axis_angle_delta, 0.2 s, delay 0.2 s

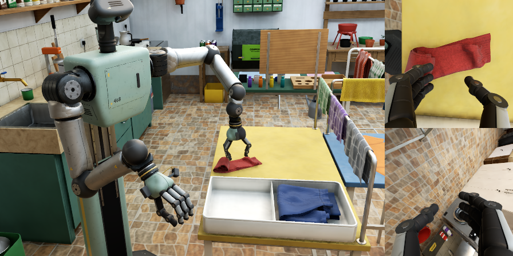R 579 -263 222, 66 0 -75, 75 0 66, 40, tips 0 -30 145, 23 28 147, 0 28 147, -23 28 147. L 367 459 72, 6 4 -100, 80 60 7, 62, tips 0 41 145, 23 -39 147, 0 -39 147, -23 -39 146. Base. Camera 1162 -954 869, -56 74 -37, 81 59 -4

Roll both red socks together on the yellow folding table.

right position: 0.0 0.0 0.0; rotation: 0.95 -0.32 -0.01 0.1; gripper: 4.0; thumb: 0.0 0.0 0.0; index: 0.0 0.0 0.0; middle: 0.0 0.0 0.0; ring: 0.0 0.0 0.0
left position: -2.2 -1.8 0.5; rotation: 0.54 -0.77 -0.35 5.3; gripper: 6.2; thumb: 0.0 -0.1 0.0; index: 0.0 0.0 0.0; middle: 0.0 0.0 0.0; ring: 0.0 0.0 0.0
base: 0.0 0.0 0.0
